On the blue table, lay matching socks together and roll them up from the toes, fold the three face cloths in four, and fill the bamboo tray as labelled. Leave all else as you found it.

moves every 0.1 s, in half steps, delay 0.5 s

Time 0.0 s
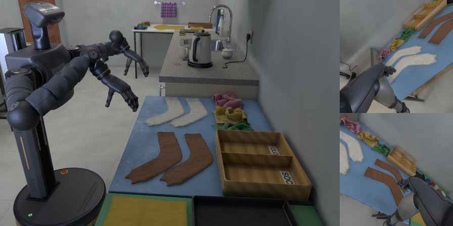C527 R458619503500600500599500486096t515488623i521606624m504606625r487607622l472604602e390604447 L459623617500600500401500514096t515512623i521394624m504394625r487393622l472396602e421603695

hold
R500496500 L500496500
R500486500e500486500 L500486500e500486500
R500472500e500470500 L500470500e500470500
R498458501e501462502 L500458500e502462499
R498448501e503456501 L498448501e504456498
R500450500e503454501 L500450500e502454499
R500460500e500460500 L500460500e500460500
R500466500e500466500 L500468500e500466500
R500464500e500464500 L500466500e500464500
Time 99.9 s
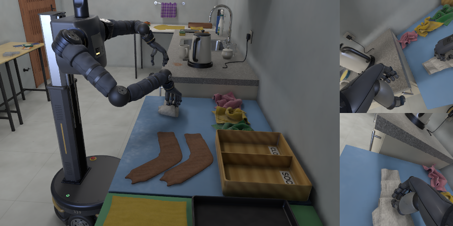C527 R507667610488599492559514580007t515537623i521558625m504559625r487558622l472560609e452620531 L489621666492600498401492490050t515486624i521421626m504421625r487420621l472418609e448578742

hold
hold
hold
hold
hold
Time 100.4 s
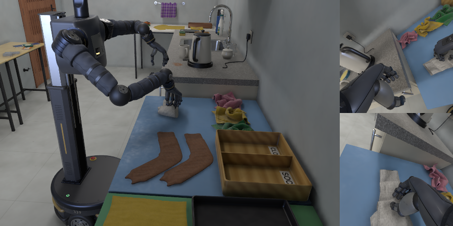C527 R507667610488599492559514580013t515532625i521560625m504560625r487561622l472563609e452620531 L489621665492600498401492490050t515486624i521421626m504421625r487420621l472418609e448578742

Rt501500500
hold
Rt500501500
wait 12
Rt500501500
hold
hold
hold
hold
hold
hold
hold
Rt500499500
hold
hold
hold
hold
hold
hold
hold
hold
Rt500500499
hold
hold
R499500498508502489500t500501500i500501500r500497500l500496500
R496498497514506479500t501507498i500498499m500499499r500495500l500495500
R495498494517506476500t501513496i500494498m500497499
R495498494518504473500t501515495i500493498m500496499
R495498496518504473500t501510497
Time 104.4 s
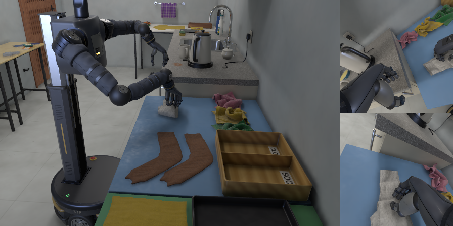C527 R508666610489599492559512580012t515533624i521560625m504560625r487561622l472563609e452620531 L489621666492600498401492490050t515486624i521421626m504421625r487420621l472418609e448578742

R495498498516506474500
R495498498516506474500t500502500r500499500l501499500
R494500496518504473500t500498501i500499500
R495502496518504473500t500496502i500500501m500501501r500498500l500498500
R495500496515506477500t500498501i500499500
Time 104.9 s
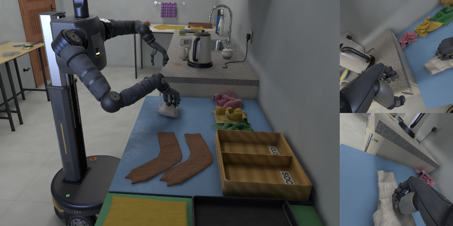C527 R507666609513599508563485576000t516546620i521556624m504557624r487556622l472558609e441626522 L489621665492600498401492490050t515486624i521421626m504421625r487420621l472418609e448578742

R494502496509514487500t501505499i500496499m500498500
R495502496504524494500t501509497i500494498m500497499r500499500l500499500
R496502497501528497500m500497499
R496504497499526503500t501508497i499494498m500497499r500498500l500498500
R499502498496516513500
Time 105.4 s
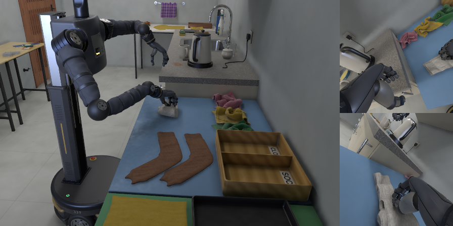C527 R507665609536591521561460569000t516543622i521556624m504557625r487554622l472556609e427634519 L489621665492600498401492490050t515486624i521421626m504421625r487420621l472418609e448578742

R504500500492504524500
R507500501490498530500i500493498
R507502501490498530500
R506500504490498530500
R505500502491498531500t501508497m500498499r500499500
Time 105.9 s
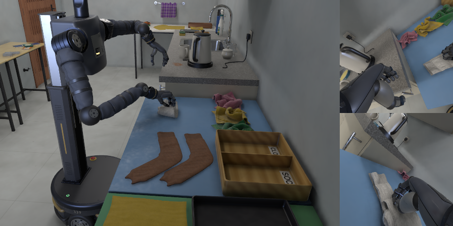C527 R506666608537592513574462556000t515546621i521555624m504554624r487552622l472554609e419642527 L489621666492600498401492490050t515486624i521421626m504421625r487420621l472418609e448578742

R505500502491498531500l500499500
R505502502490498530500
R505502502490498530500
R504502500492500529500
R503500501495500516500
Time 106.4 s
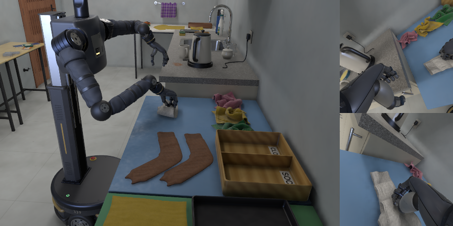C527 R507667608510599505580489559000t515546621i521555625m504554624r487552622l472554609e433636530 L489621665492600498401492490050t515486624i521421626m504421625r487420621l472418609e448578742

R500500500498500505500
hold
hold
hold
hold
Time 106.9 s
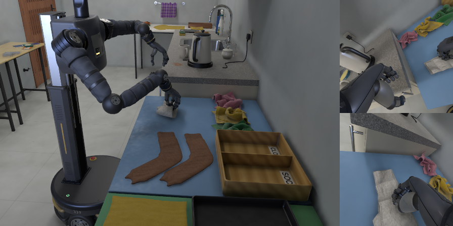C527 R507667608485599497579514560000t515546621i521555625m504554624r487551622l472553609e443631536 L489621666492600498401492490050t515486624i521421626m504421625r487420621l472418609e448578742

hold
R500500500m500498500
L501500497t500495500i500504500m500504500r500504500l500504500
R500500500502498499500 L503506489499494503500t500488500i500512500m500512500r500512500l500512500
R500500500504498498500i499492497 L507512478497488508500t500488500i500512500m500512500
R499500498505498497500 L510520466496482513500t500489500i500513500m500512500r500512500l500511500
R499500498508496498500 L511524456496478518500t500489500i500512500m500512500r500511500l500512500
R499502498510496497500 L514526452495476521500t500490500i500506500m500505500r500510500l500505500
R501502497510496497500 L514526452494476519500t500496500i500506500m500506500r500505500l500506500
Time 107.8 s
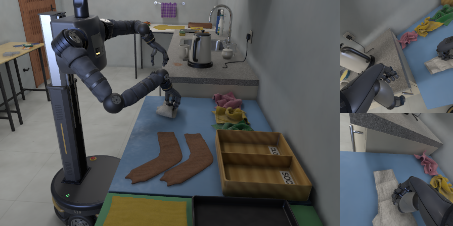C527 R507667608485599498579513560000t515547621i521555625m504553624r487551622l472553609e443631536 L489621665492600498401491489046t515484624i521423626m504423625r487422621l472420609e450578741

R499500498510496497500 L511528456494476519500t500498500i500502500m500501500r500503500
R499500498509496495500 L509528457494476519500t500496498i500505498m500503499
R499500498507496496500 L510528459494474519500t500498500i500501500m500502500
R499500498508496498500 L510528459494474519500t500495498i500503499m500502499
R499500498508496498500 L510528461490476516500t501491497i500505499m500503499
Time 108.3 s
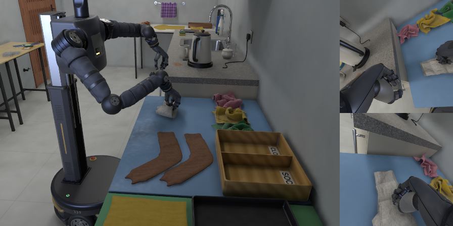C527 R507667608487599504577507563000t515546621i521555625m504553624r487551622l472553609e440632533 L492627654477597491407476471012t515466625i521440626m504439625r487441621l472437609e464584729

R500500500508496498500 L508528462487476514500t500500501i500499500m500500501
R500500500508498498500 L505528466483476511500t500503502m500499501e503518487
R500500500508498498500 L503530467483476511500
R499500498508496498500 L506530468481476512500
R499502498506496499500 L504530469481476512500
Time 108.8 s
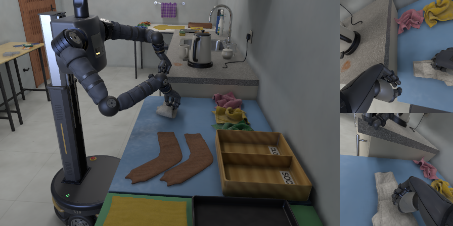C527 R507667608490599511575500566000t515546621i521555625m504553624r487551622l472553609e438633531 L494634642464591478422458453003t515462623i521445625m504443625r487442621l472440609e472591718

R499502498506498499500 L504528469483476511500
R500500500507498496500 L503530467483476511500
R499500498507496496500 L502532468481476512500
R499500498506496499500 L502532468481476512500
R500502500506496499500 L502532465483476511500
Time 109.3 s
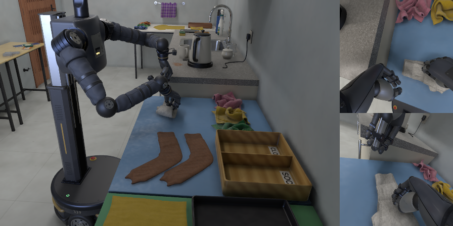C527 R507667608491598518572494569000t515546621i521555625m504552624r487551622l472553609e436634529 L496643631462580453442440445006t515463625i521443625m504443626r487442621l472440609e472597715

R500502500508496498500 L501534463483478511500
L500536460482478509500
L499536458483478506500
L499538458487480505500
L500542464488484504500
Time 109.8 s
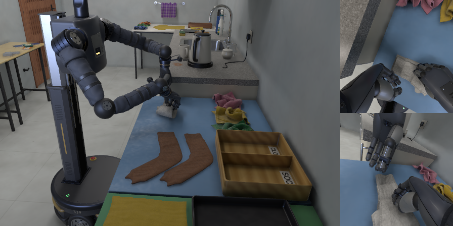C527 R507667608492597524570488570000t515546621i521555625m504552624r487551622l472553609e434635528 L497651621467566433462425445006t515463625i521443625m504442626r487442621l472440609e470606712

L501538475492490502500
L502528486
L500516496e503500496
L500506500
hold
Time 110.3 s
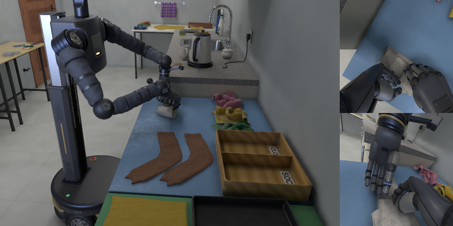C527 R507667608493596526569486571000t515546621i521555625m504552624r487551622l472553609e433635528 L497661609476554419477416451006t515463625i521443625m504442626r487442621l472440609e467615708

hold
hold
R500500500 L500502500m500498500
R500498500t501505498i499494498m501500500r500501500l500501500
R500496500t501496501i500500499m500504501r500506500l500506501
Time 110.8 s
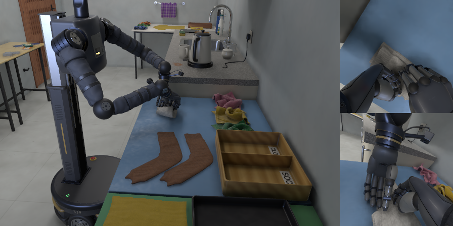C527 R507667608493596526569486571000t515546621i521555625m504552624r487551622l472553609e433635528 L497665608478553418478415451005t515463625i521443625m504444625r487442621l472440609e467616707

R502496499t500488502i500505500m500508501r500508500l500508500 Lm499497501
Rt500487503i500506501m500508501r500509500
Rr500507500l501506500
Rt500493502r500504500 Li501499501m500496502
Rt500495501
Rl500501500 Lm500496501
Li500499500
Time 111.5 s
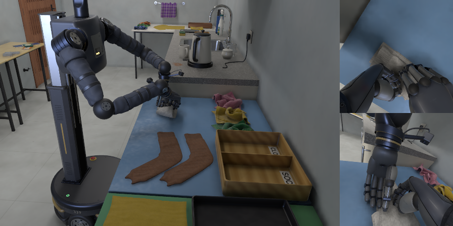C527 R507666608493596526569486571006t515538623i521559625m504559625r487558621l472560609e434635528 L498665608478553418478415451005t515463625i521443625m504444625r487442621l472440609e467616707

Rt500497500
R503496501
R509488500501498502500t500497500i500502500m500501500r500501500l500501500
R511476499500494500500t500489500i500508500m500508500r500508500l500508500
R510468497499492498500t500491500i500508500
R505464493497492495500t500496500 Lm500496501
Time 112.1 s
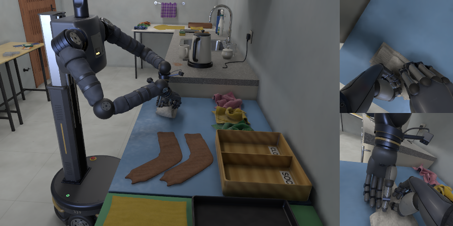C527 R507666608493596526569486571014t515532625i521561626m504561625r487562622l473564609e434635528 L497665608478553418478415451005t515463625i521443626m504443625r487442621l472440609e467616707

R500462487497492490500t500501500i500502500m500501500r500501500l500501500
R496464479496490488500t500494500i500508500m500508500r500508500l500508500 Li499499500
R495470473495490489500t500491500i500510500m500511500r500510500l500510500
R493476472495490489500
R490482471494490488500
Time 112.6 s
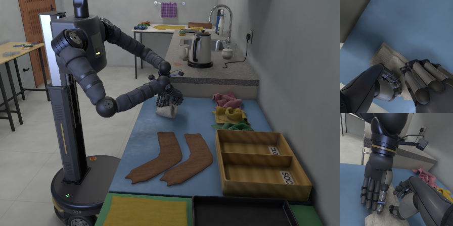C527 R509660607493596525565485574031t515522625i521569626m504569625r487569622l473571609e437632527 L498665608478553418478415451006t515463625i521443626m504443625r487442621l472440609e467616707

R486486469492492488500m500501500
R481488467493492490500l500501500
R482492469494492492500 Li501500500m500496502
R485496476495494494500
R491500487
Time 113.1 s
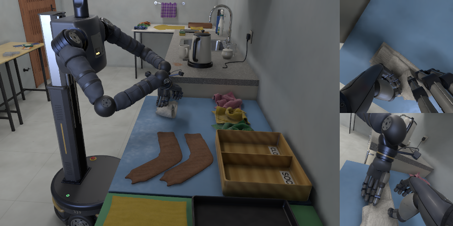C527 R507652599503598519555482581049t515515625i521579626m504580625r487579622l473581609e436628520 L497665607478553418478415451006t515463625i520442625m504443625r487442621l472440609e467616707

R495500496499498498500 Lm500497501
R500500500
hold
hold
Lm500498500
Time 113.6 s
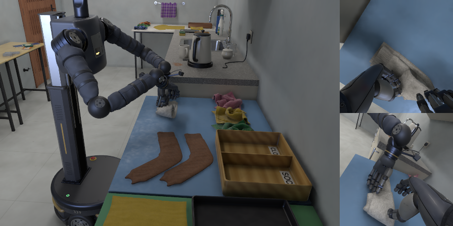C527 R504650593508598515550483585050t515514625i521579626m504579625r487580622l473582609e432627514 L497665607478553418478415451006t515463625i521443625m504442626r487442621l472440609e467616707

R502502504t500506500i500494500m500494500r500494500l500495500
R505502511499498503500t500512500i500488500m500488500r500488500l500489500 Li499500500
R509502522498496505500t500512500i500487500m500488500r500488500l500489500
R513502534497492508500t500502500i500498500m500499500r500494500
R516506537497490511500t501507499i500496499m500498500r500497500l500495500
R516510535495490512500t500503500i500498500m500497500r500498500 Li501500500
R512512532495490512500t500505499i500495499m500497500 L500504500
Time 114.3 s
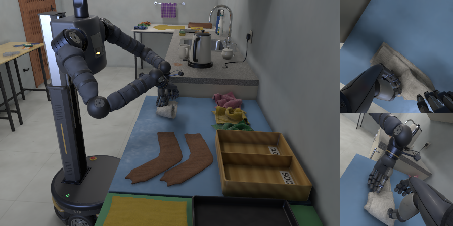C527 R504650593508599515549483585040t515519625i521573626m504574625r487574622l472577609e433627514 L497665608478553418478415451006t515463625i521443625m504443625r487442621l472440609e467616707

R509512527497490511500t500499500i500499500
R506516521497490511500t499500500m500499500
R506520517496492509500t500500501 Lm499496501
R504526512495496507500
R500530509496498505500
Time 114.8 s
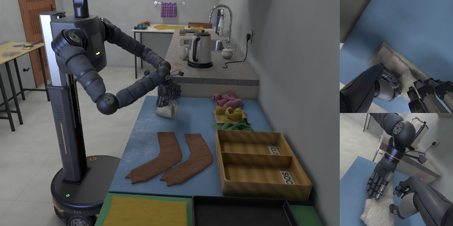C527 R507652602498599512544490589023t515528624i521566625m504567625r487566622l472568609e443625524 L497665608478553418478415451005t515463625i521443625m504443625r487442621l472440609e467616707

R499534507495498503500
R500536504496498502500 Lm500496502
R499534503
R498526501 Li499499501
R499518498 Lm500496501
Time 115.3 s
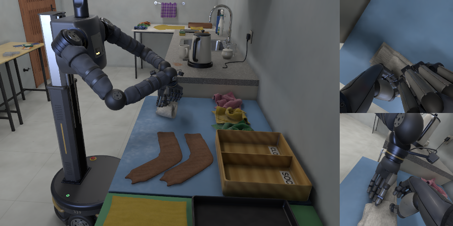C527 R508658607488599507538498592022t515528625i521565625m504566625r487566622l472568609e447624530 L498665607478553418478416451005t515463625i521443625m504443625r487442621l472440609e467616707

R500510500t500500499
R500504500
Rt500499499 Li501500499
Rt500499500
L499500503
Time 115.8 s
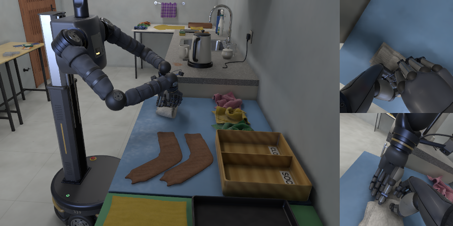C527 R507666607487599505537500593022t515529625i521565625m504566625r487566622l472568609e446626532 L498665608478553418478416451006t515463625i521443626m504443626r487442621l472440609e467616707

Rt500499501 L498492510
Rt500498501 L498480519500502500500
L496466531504504498500
L494458541508506498500m500502499
L494458546510508497500m500503499
L495460547512510496500m500503499
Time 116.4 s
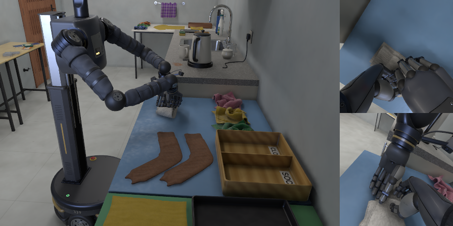C527 R507666607487599505537500593021t515529624i521565625m504566625r487566622l472568609e446626532 L497664608478553418478415451007t515463625i521443625m504441626r487442621l472440609e467616707

L494462550513512495500
L497462551513512495500
L496464549513516495500
L496464549513522495500
L496464549515526495500
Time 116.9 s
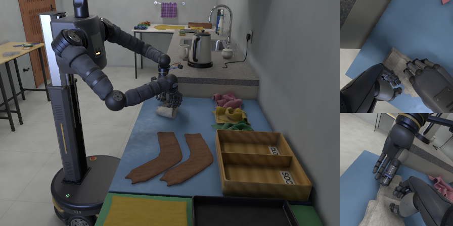C527 R507666607487599505537500593022t515528624i521565625m504566625r487566622l472568609e446626532 L496656618475558423474419447006t515463625i521443625m504441626r487442621l472440609e466609715

L496464549515524495500
L496466549515524495500
L495466552515524495500
L495468552515524495500
L495470547513524495500
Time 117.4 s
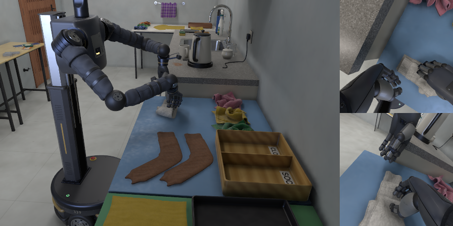C527 R507666607487599505537500593022t515528624i521565625m504566625r487566622l472568609e446626532 L494645634466570438459429442006t515463625i521443625m504442625r487442621l472440609e466600722

L497476538512518496500
Rt499498500 L498482526507512496500
L500492513504506498500
L500498504
hold
